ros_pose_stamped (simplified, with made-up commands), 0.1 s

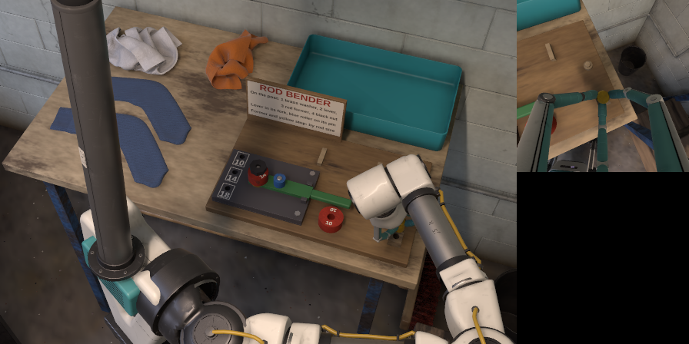R 567 -167 100, 48 4 -88, -34 -91 -22, 16, tips 0 -16 198, 13 9 199, -11 5 199. Camera -170 -567 1330, 39 46 -80, 75 -66 -1
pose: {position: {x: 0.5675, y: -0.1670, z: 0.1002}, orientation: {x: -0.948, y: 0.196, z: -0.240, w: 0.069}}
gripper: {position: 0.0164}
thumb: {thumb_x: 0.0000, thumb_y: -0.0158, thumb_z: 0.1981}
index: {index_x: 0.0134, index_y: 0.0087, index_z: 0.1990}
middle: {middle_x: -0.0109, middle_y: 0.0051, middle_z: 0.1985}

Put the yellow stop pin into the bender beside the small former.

pose: {position: {x: 0.5614, y: -0.1508, z: 0.1466}, orientation: {x: -0.957, y: 0.167, z: -0.227, w: 0.070}}
gripper: {position: 0.0014}
thumb: {thumb_x: 0.0000, thumb_y: -0.0022, thumb_z: 0.1938}
index: {index_x: -0.0061, index_y: -0.0037, index_z: 0.1902}
middle: {middle_x: 0.0070, middle_y: -0.0041, middle_z: 0.1914}
